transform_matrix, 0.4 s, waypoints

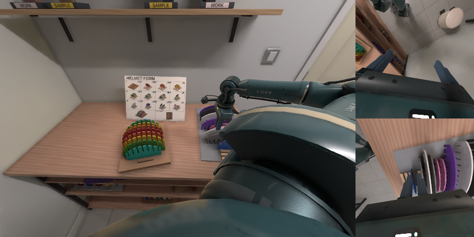R 254 -498 171, 1 1 -100, 69 -72 0, 13. L 271 330 458, 1 0 -100, 0 100 0, 110. Base. Head -45 41. Camera 89 -60 585, 54 -54 -65, -71 -71 0
right matrix: 0.725 0.689 0.005 0.254 0.689 -0.725 0.011 -0.498 0.011 -0.004 -1.000 0.171; gripper: 0.013
left matrix: -1.000 -0.001 0.007 0.271 -0.001 1.000 0.002 0.330 -0.007 0.002 -1.000 0.458; gripper: 0.110
base: 0.000 0.000 0.000
head: -0.784 0.707

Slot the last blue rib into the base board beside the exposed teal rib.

right matrix: 0.747 0.665 -0.003 0.180 0.665 -0.747 0.010 -0.535 0.004 -0.010 -1.000 0.150
